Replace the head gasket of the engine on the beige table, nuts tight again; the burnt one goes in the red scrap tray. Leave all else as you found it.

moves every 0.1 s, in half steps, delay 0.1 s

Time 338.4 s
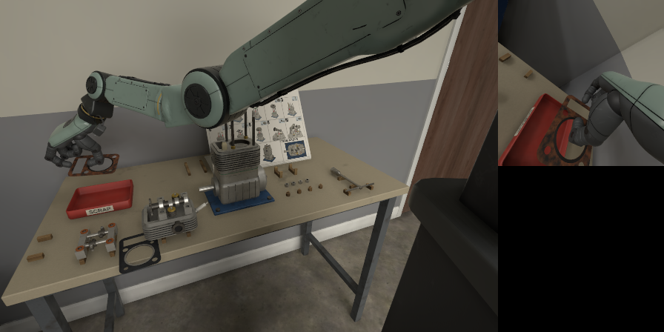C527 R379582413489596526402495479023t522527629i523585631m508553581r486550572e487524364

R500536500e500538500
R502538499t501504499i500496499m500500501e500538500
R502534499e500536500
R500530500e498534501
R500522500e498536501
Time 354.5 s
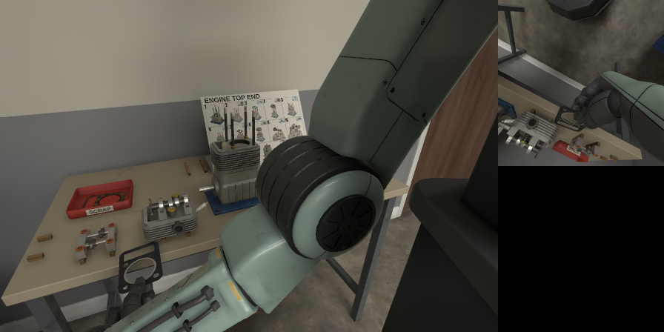C527 R445614336481501598500600499000t521549648i533562649m511564649r486550570e518536302

R510480474t503534483i493485493r500502498
R507474486
R504474494
R503480501
R501488502
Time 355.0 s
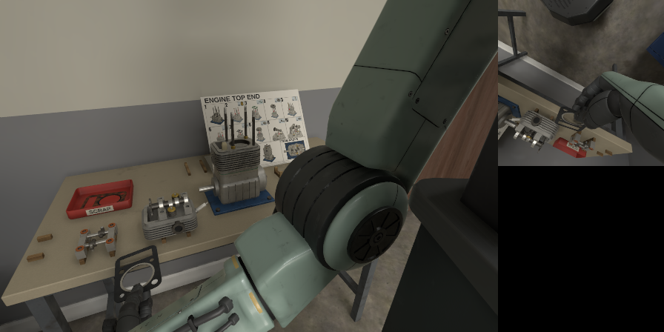C527 R448609329481501598500600499000t520549648i531562650m511564649r486552567e524538301

R500496500t505534483i495483492m495483491
hold
hold
R500496500
R500486500e503486501
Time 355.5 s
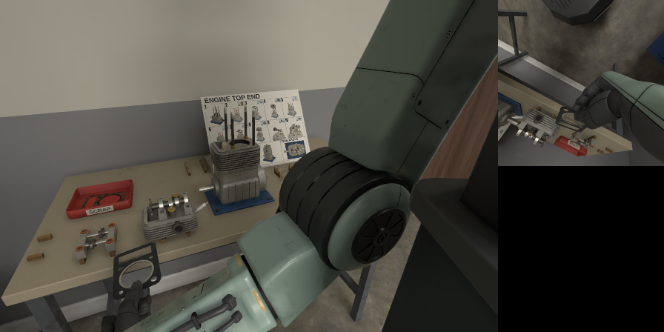C527 R448607329481500598500600500000t519549648i530562650m511564649r486552567e525539302

R500470500e500470500
R500456500e503462501
R500450500t507534483m495483490e506464504
R501456502e505464502
R501464502e500462500
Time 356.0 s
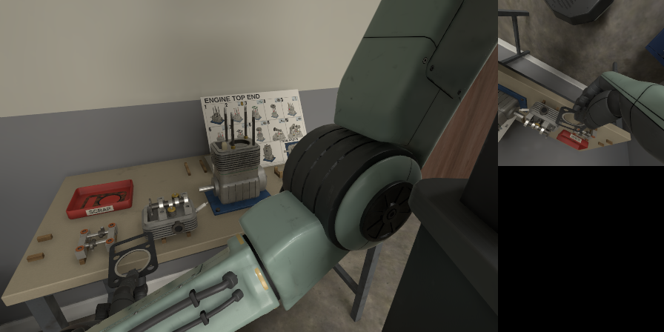C527 R448599329481500598500600500000t519549648i530562650m511564649r486552567e526532302

R500464500e500460500
R499460498e500460500
R500460500e500460500
R500462500e500460500
R500464500e500462500
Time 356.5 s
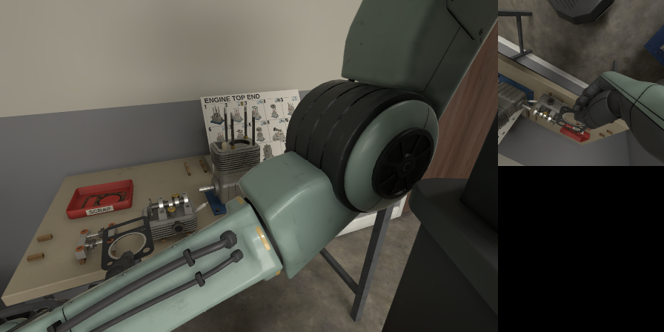C527 R448587329481500598500600500000t519549648i530563650m510564649r486552567e526521302

R500470500e497462499
R500482500e495466498
Re497482497
hold
hold
